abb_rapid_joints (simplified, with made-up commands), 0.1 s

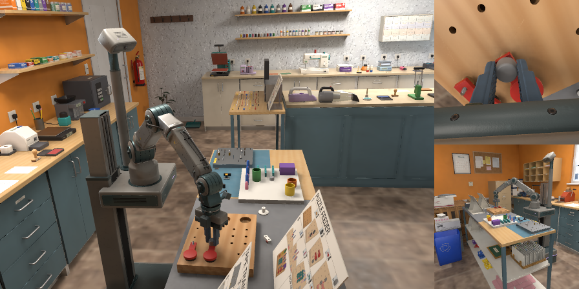R joints 56 48 8 77 -8 55 -105, 447 -478 75, -1 0 -100, 86 -51 -1, 24. Torso joints 532. Base. Camera 592 -1512 814, -10 94 -34, 99 9 -4
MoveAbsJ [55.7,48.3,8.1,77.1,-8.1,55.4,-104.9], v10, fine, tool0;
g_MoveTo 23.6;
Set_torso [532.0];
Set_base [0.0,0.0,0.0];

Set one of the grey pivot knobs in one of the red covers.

MoveAbsJ [55.6,48.7,8.1,76.9,-8.1,55.2,-104.9], v20, fine, tool0;
g_MoveTo 13.8;
